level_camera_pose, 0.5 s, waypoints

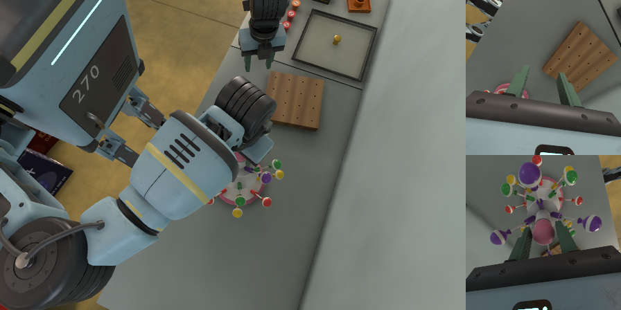R 14 533 182, -1 100 0, -74 -1 67, 43. L 67 597 472, -1 100 0, 98 1 18, 50. Base. Camera 1609, -1 95 32, 100 1 0
R503633295499600500426499567043 L517649368499600500598501518050 B500500500

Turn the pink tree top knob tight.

R503633295499600500407499463043
